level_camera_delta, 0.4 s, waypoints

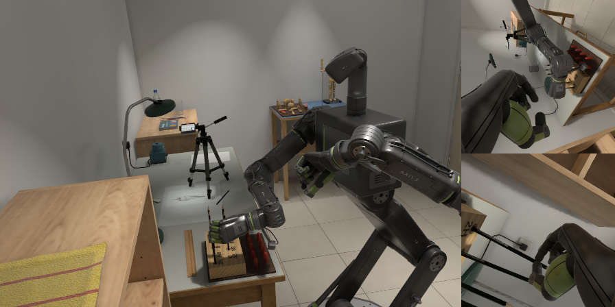R -124 664 1066, -80 23 56, -57 1 -82, 0, tips 18 37 106, 19 52 108, 7 45 63, -10 43 56, -22 42 51. L 148 436 862, -67 74 -4, 4 -2 -100, 10, tips 18 -29 106, 18 -64 108, 7 -44 74, -10 -40 66, -21 -39 60. Base. Camera 837, -3 34 94, 100 8 0

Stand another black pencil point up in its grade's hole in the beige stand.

R500510500500500500501t501511495i503488491m500499501r500500500l500500500 L500500500500500500501t500500500i500500500m500501500r500500500l500500500 B500500500
